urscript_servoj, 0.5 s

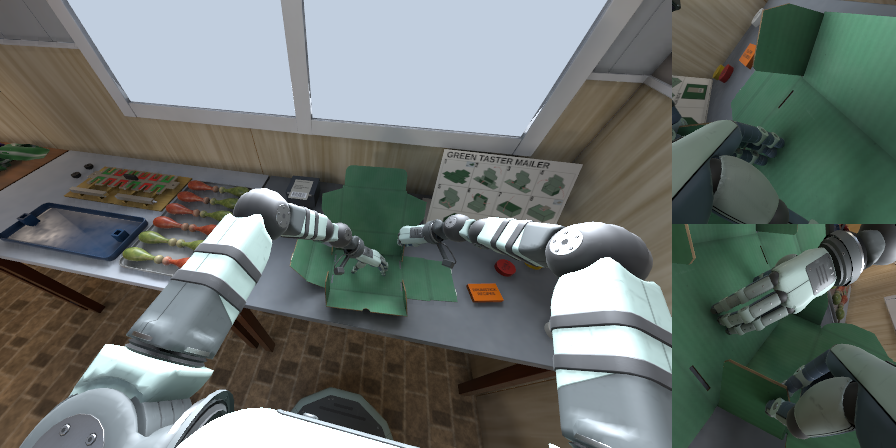R joints 104 14 17 69 -22 -22 -97, 616 -112 79, 36 -1 -93, 1 100 0, 0, tips 12 39 102, 13 48 105, 5 37 55, -8 34 50. L joints 97 -2 16 69 -22 -18 -69, 530 -9 14, 1 -1 -100, -15 99 -1, 81, tips 12 10 103, 18 -89 104, 3 -89 105, -11 -90 102. Torso joints 771. Base. Camera 130 16 701, 64 13 -76, 21 -98 0
servoj([1.8120, 0.2395, 0.2928, 1.1990, -0.3881, -0.3851, -1.6982]) # right
rq_move(255) # right
set_thumb([0.012, 0.039, 0.102]) # right
set_index([0.013, 0.048, 0.105]) # right
set_middle([0.005, 0.037, 0.055]) # right
set_ring([-0.008, 0.034, 0.050]) # right
servoj([1.6957, -0.0400, 0.2805, 1.1960, -0.3871, -0.3208, -1.2093]) # left
rq_move(0) # left
set_thumb([0.012, 0.010, 0.103]) # left
set_index([0.018, -0.089, 0.104]) # left
set_middle([0.003, -0.089, 0.105]) # left
set_ring([-0.011, -0.090, 0.102]) # left
set_torso([0.771])
set_base([0.000, 0.000, 0.0000])

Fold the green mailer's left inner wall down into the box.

servoj([1.8257, 0.2576, 0.2670, 1.3053, -0.3823, -0.4086, -1.6683]) # right
rq_move(254) # right
set_thumb([0.019, 0.068, 0.082]) # right
set_index([0.021, 0.014, 0.082]) # right
set_middle([0.005, 0.038, 0.052]) # right
set_ring([-0.008, 0.034, 0.048]) # right
servoj([1.6767, -0.0603, 0.2720, 1.1665, -0.3542, -0.3435, -1.1937]) # left
set_thumb([0.013, 0.010, 0.103]) # left
set_index([0.018, -0.090, 0.105]) # left
set_middle([0.002, -0.085, 0.108]) # left
set_ring([-0.010, -0.090, 0.102]) # left
set_torso([0.770])
